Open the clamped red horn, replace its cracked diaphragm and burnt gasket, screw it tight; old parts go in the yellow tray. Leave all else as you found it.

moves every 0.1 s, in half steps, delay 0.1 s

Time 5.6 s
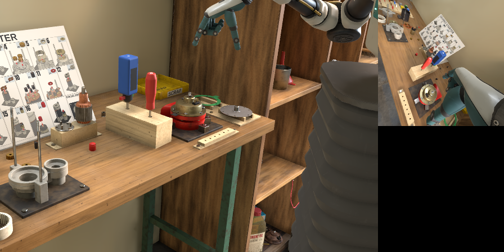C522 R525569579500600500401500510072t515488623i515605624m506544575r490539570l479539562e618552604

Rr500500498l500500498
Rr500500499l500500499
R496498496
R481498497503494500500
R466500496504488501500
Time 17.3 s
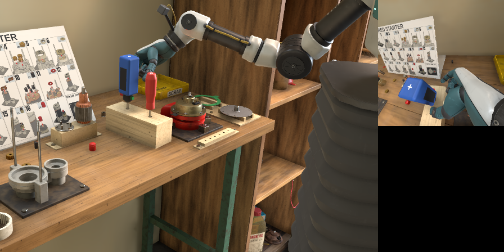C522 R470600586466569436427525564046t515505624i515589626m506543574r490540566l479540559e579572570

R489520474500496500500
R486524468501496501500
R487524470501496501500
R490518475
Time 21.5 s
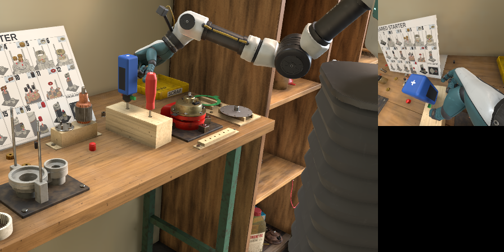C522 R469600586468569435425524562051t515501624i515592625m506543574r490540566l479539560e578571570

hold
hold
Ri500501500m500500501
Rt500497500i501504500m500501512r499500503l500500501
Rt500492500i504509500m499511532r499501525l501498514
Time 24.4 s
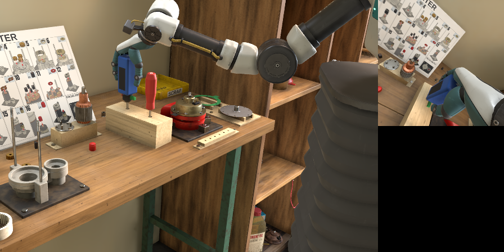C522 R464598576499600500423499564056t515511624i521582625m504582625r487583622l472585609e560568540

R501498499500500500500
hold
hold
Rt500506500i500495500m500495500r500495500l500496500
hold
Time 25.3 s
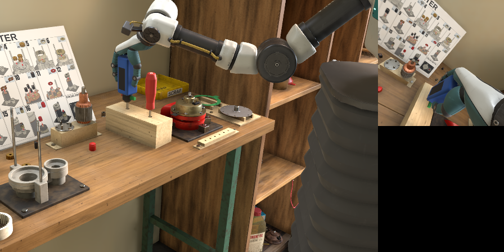C522 R464599576499600500423499564044t515517624i521576626m504577625r487578622l472580609e559567539

Rt500504500i500494500m500495500r500494500l500496500
Rt500505499i500497499m500498499r500494500l500493500
Rt501518496i500491498m500496498
Rt503530491i500485496m500493497
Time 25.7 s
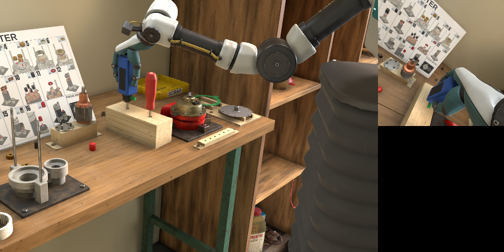C522 R464598576499600501423499564039t515519624i521573626m504573626r487571622l472574609e559567539

Rt503533489i500483495m500491497r500494498
Rt503533489i499481495m500490497l500498500
Rm500489497
hold
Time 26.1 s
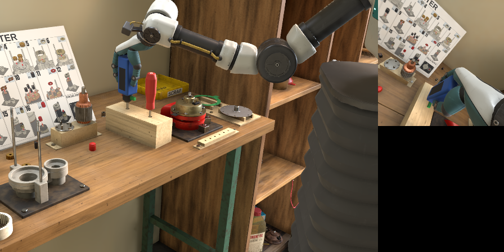C522 R464599576499600501423499564036t516522624i521573625m504573625r487569622l472570609e559568539

Rr501496499
R501484499
R501466499
R503444500500498500500
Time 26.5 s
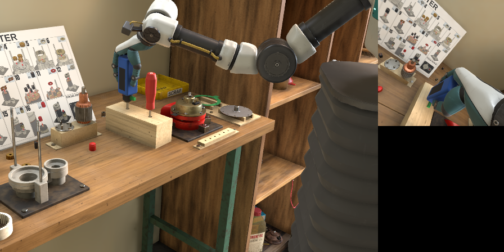C522 R464598575499600500423499564036t516522624i520573625m504572625r487569621l472569609e559567539

R504426498t501532489i500480495
R503418500499498501500
R504420498499496501500
R523436499499492501500
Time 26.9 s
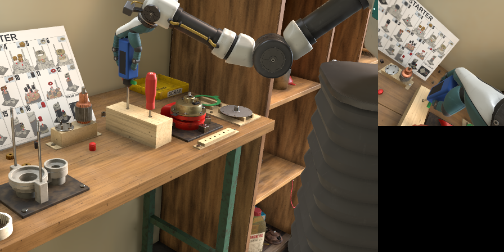C522 R464585576499600500423499563036t516521624i521572625m504572625r487569622l472569609e556565540

R554460500500486500500
R582484498500482500500t500532489
R598498499500478500500
R605504497500476500500
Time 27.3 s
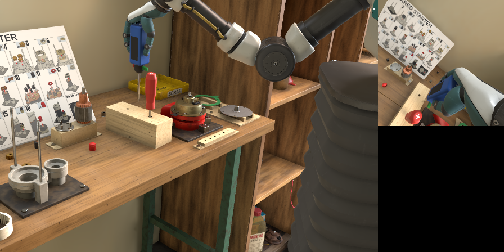C522 R474576576498600499417499556036t516521624i521572625m504572625r487569622l472569609e561569543

R605506497500476500500
R599508498500476500500
R592510499500478497500
R571514505500484497500
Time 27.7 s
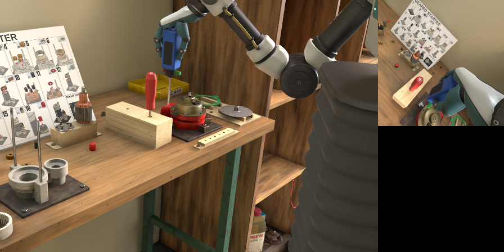C522 R497578576497600499408498540036t516521624i521572625m504572625r487569622l472569609e580580551

R542518513499492499500
R518514513
R503504505
R499498499
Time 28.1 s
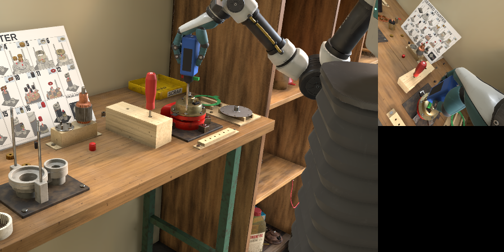C522 R507582579499600498406499533036t515521624i521572625m504572625r487569622l472569609e593582561

hold
hold
R503498497
R500504494
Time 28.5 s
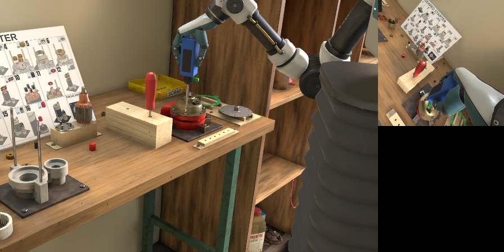C522 R507583579499600498406499533036t515521624i521572625m504572625r487569622l472569609e593582561

R498508493
R498510496t500532489
R500512497
R503518497
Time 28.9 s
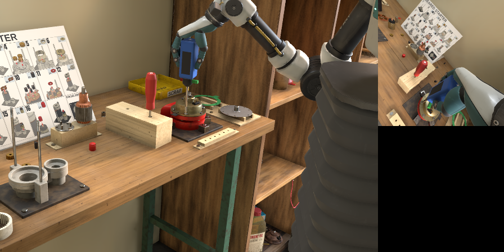C522 R506585578498600498406499533036t515521624i521572625m504572625r487569622l472569609e594583560

R503520497
hold
hold
R500516500t503533489i500481495
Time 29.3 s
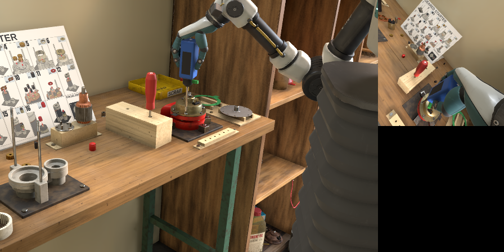C522 R507585578497600499406498533036t515521624i521572625m504572625r487569621l472569609e594583560

hold
hold
hold
hold
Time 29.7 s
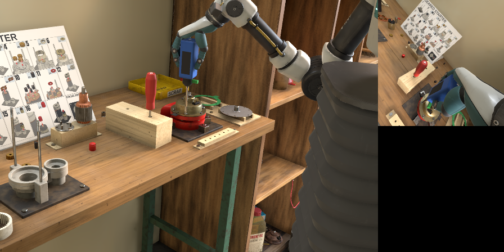C522 R506585578498600499406498533036t517521624i521572625m504572625r487569621l472569609e594583560

hold
hold
hold
hold
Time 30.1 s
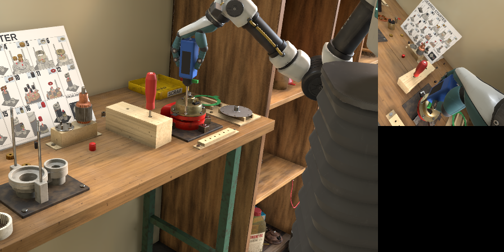C522 R506584578498600499406498533036t517521624i521572625m504572625r487569621l472569609e594583560

hold
hold
hold
hold
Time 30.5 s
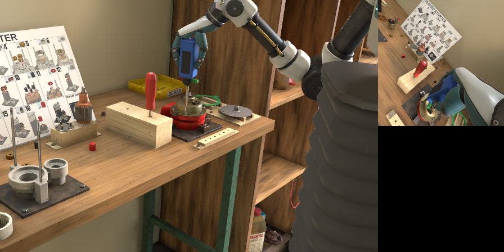C522 R506584578497600499406498533036t517521624i521572625m504572625r487569621l472569609e594583560

hold
hold
hold
hold
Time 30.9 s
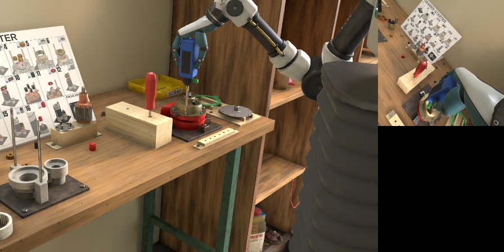C522 R506584578497600499406498533036t517521624i521572625m504572625r487569621l472569609e594583560

R501518499
R501516499
R500514497
hold
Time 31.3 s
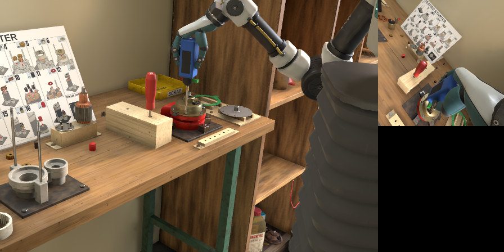C522 R507584578498600499406498533036t517521624i521572625m504572625r487569621l472569609e594583561

hold
R503512497
hold
hold
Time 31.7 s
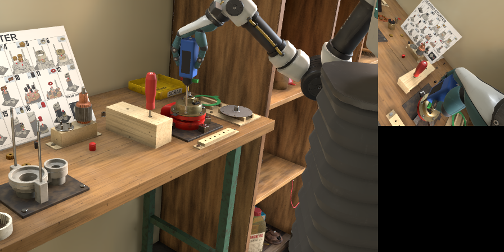C522 R507584578498600499406498533036t517521624i521572625m504572625r487569621l472569609e594583560

hold
hold
hold
hold
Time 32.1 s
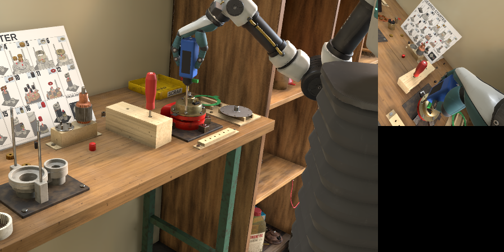C522 R507584578498600499406498533036t517521624i521572625m504572625r487569621l472569609e594583560

hold
hold
hold
hold
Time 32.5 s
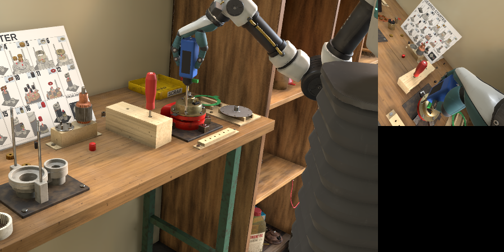C522 R507584578498600499406498533036t517521624i521572625m504572625r487569621l472569609e594583560

hold
hold
hold
R500496497
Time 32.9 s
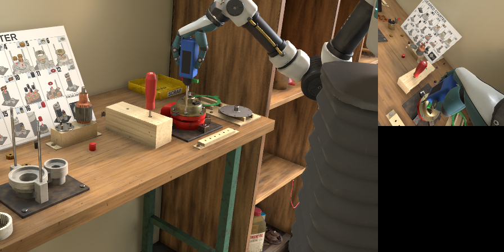C522 R507584578498600499406498533036t517521624i521572625m504572625r487569621l472569609e594583560

R500480497
R499478499
R503482497
R517488496
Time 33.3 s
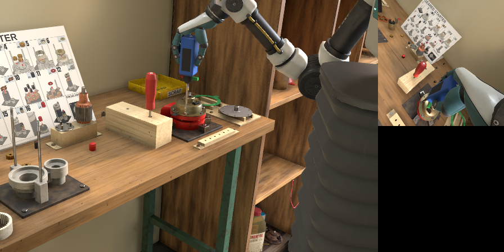C522 R506582578499600498406500533036t517521624i522572625m504572625r487569621l472569609e592582561

R534492498
R544496508499500501500
R546500515
R538500518
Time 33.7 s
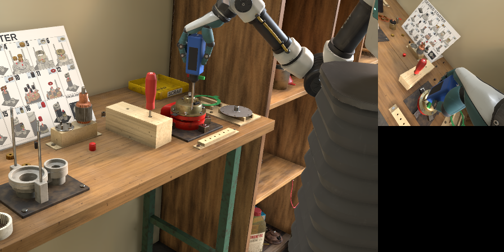C522 R512581579498600498406499533036t517521624i522572625m504572625r487569621l472569609e599582567

R525500514
R512498505
hold
hold
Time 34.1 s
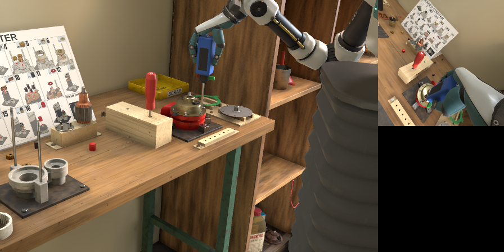C522 R518582583498600498406499533036t517521624i522572625m504572625r487569621l472569609e610577578

hold
hold
hold
hold
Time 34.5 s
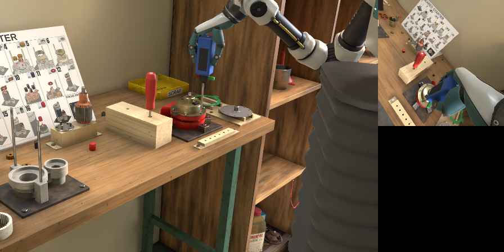C522 R518582582498600498406499533036t517521624i522572625m504572625r487569621l472569609e610577578

R499496499
hold
hold
hold
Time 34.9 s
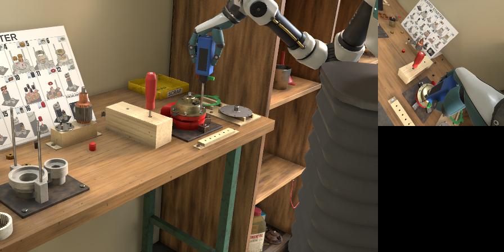C522 R518582583498600498406499533036t517521624i522572625m504572625r487569621l472569609e609577578

R500498497
R500504497
R500512497
R500518497
R500520497
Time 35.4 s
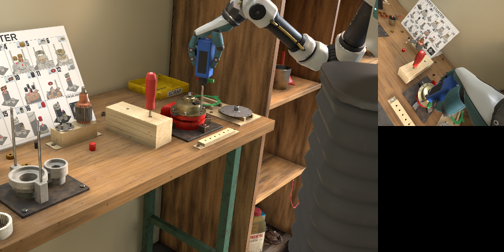C522 R518585583498600498406499533036t517521624i522572625m504572625r487569621l472569609e610578577

R501524496
hold
R500518500
R499516501
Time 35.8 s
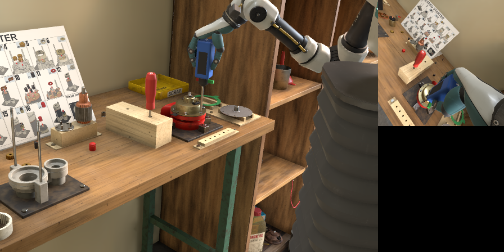C522 R518585582497600498406497533036t517521624i522572625m504572625r487569621l472569609e611579576

hold
hold
hold
R501518499
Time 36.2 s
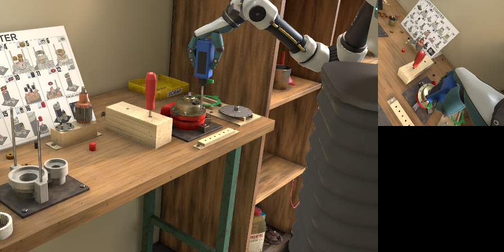C522 R518585583497600498406498533036t517521624i522572625m504572625r487569621l472569609e610578577

hold
hold
hold
hold
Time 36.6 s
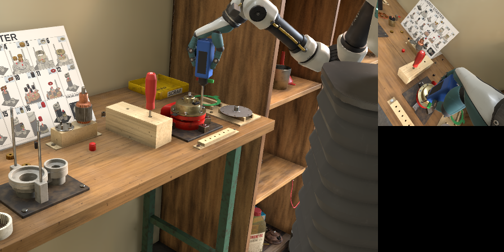C522 R518585583497600498406498533036t517521624i522572625m504572625r487569621l472569609e611578577

hold
hold
hold
hold
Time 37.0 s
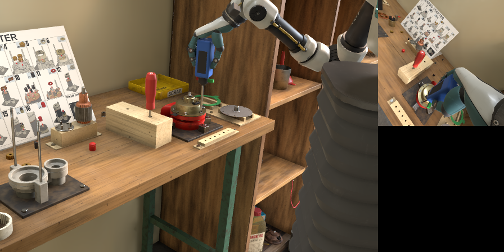C522 R518584583497600498406498533036t517521624i522572625m504572625r487569621l472569609e610578577

hold
hold
hold
R501520499
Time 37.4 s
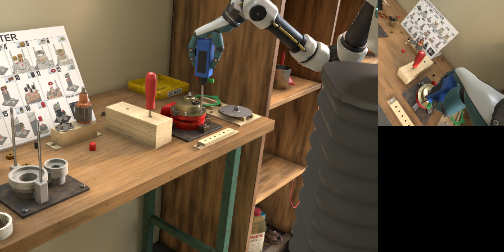C522 R518584583497600498406498533036t517521624i522572625m504572625r487569621l472569609e610578577

R501518499
R501516499
R501514499
R500512497
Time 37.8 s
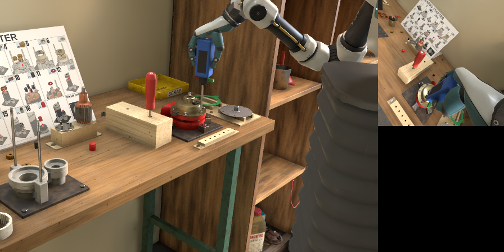C522 R518584583497600498406498533036t517521624i522572625m504572625r487569621l472569609e610578577

hold
hold
hold
hold
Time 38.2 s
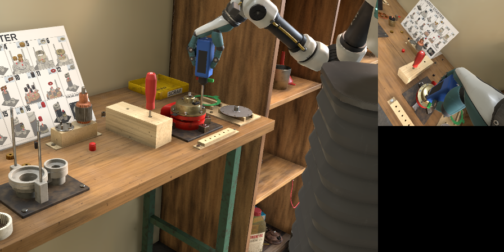C522 R518584583497600498406498533036t517521624i522572625m504572625r487569621l472569609e610578577

hold
hold
hold
R501494499
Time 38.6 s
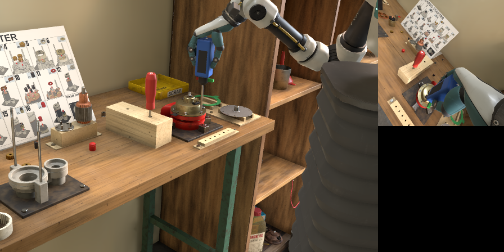C522 R518584583497600498406498533036t517521624i522572625m504572625r487569621l472569609e610578577

R501478499
R497476497
R500482497
R507490507500498500500
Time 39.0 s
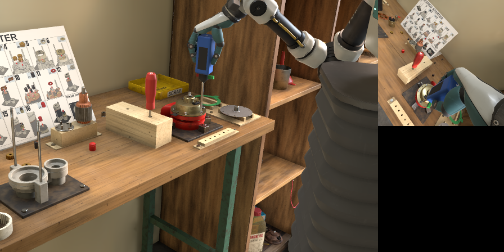C522 R518582583498600498406499533036t517521624i522572625m504572625r487569621l472569609e609577579

R515494522501496501500
R516498536501496501500
R511500542500496500500
R502500537
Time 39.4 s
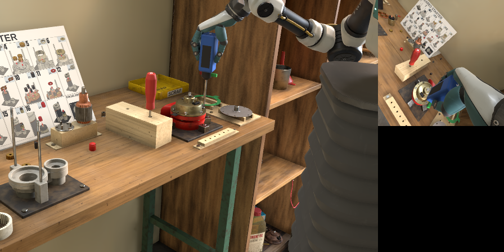C522 R521582589498600498405499531036t517521624i522572625m504572625r487569621l472569609e617566593

R494498524
R493498510
hold
hold
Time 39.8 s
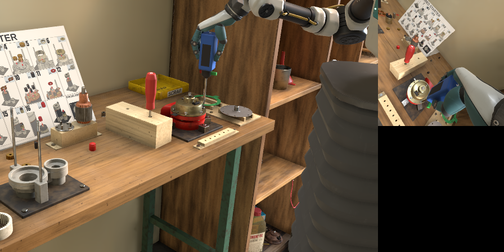C522 R520582595498600498405499530036t517521624i522572625m504572625r487569621l472569609e622553603

hold
hold
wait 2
R497496495
hold
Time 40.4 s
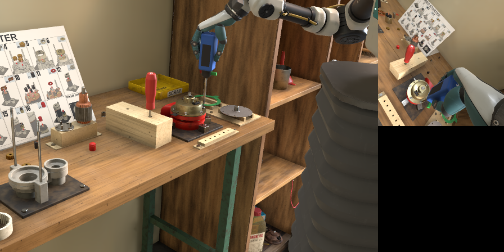C522 R520582595498600498405499530036t517521624i522572625m504572625r487569621l472569609e622553603

hold
hold
R498500496
R496506496
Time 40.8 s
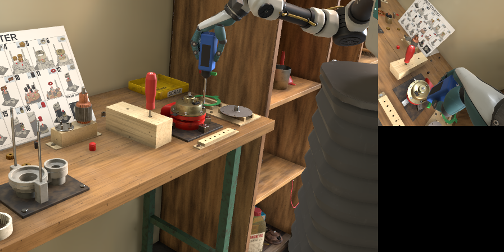C522 R520582594498600498405499530036t517521624i522572625m504572625r487569621l472569609e622554603

R496512496
R497516495
R498520496
R500526497
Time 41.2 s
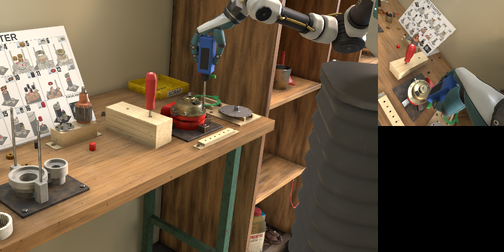C522 R520585594498600498405498530036t517521624i522572625m504572625r487569621l472569609e621559599

R500520500
R500516503
R500514503
hold
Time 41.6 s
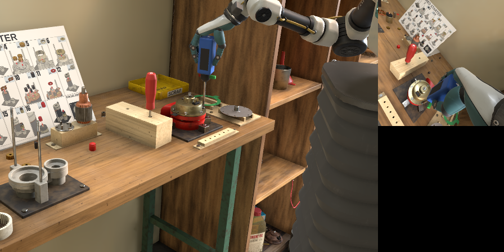C522 R520585594497600499405498530036t517521624i522572625m504572625r487568621l472569609e621561598

hold
hold
R500516500
R500516500
